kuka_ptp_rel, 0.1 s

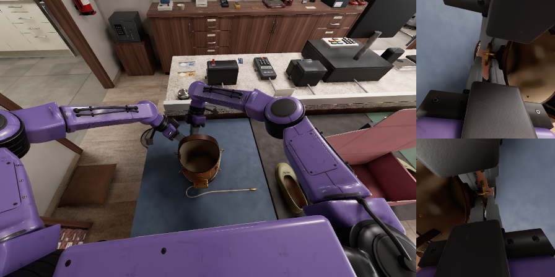R joints 92 3 66 52 -17 -98 -40, 520 21 963, -41 21 -89, 87 38 -31, 8. L joints 109 33 48 95 -24 -48 -23, 505 65 967, -8 -55 -83, -87 -38 33, 15. Torso joints 827. Base. Head -6 56. Camera 122 -8 1531, 56 -6 -83, -10 -99 0

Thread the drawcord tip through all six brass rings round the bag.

R: PTP_REL {A1 -0.03, A2 0.00, A3 -0.01, A4 -0.08, A5 0.04, A6 -0.04, A7 -0.06}
R: GRIP(0.0)
L: PTP_REL {A1 -0.03, A2 -0.14, A3 0.01, A4 -0.05, A5 -0.19, A6 0.34, A7 -0.11}
L: GRIP(0.2)
